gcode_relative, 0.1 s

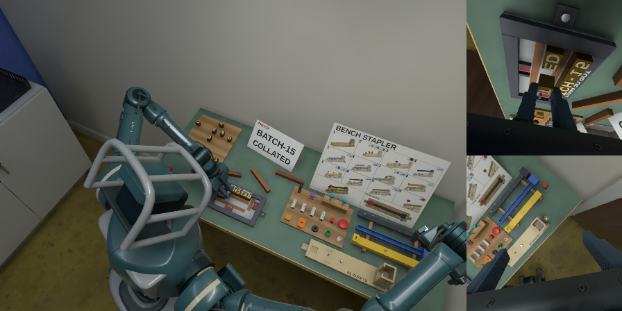R 531 -517 384, 29 -5 -96, -20 -98 -1, 110. L 370 106 62, 22 -48 -85, 91 40 1, 21. Base. Camera -37 -395 1203, 38 45 -81, 76 -65 1

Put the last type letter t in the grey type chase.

T2 G91 G1 X-0.1 Y0.6 Z-5.0 A0.0 B0.0 C0.0 S0.0
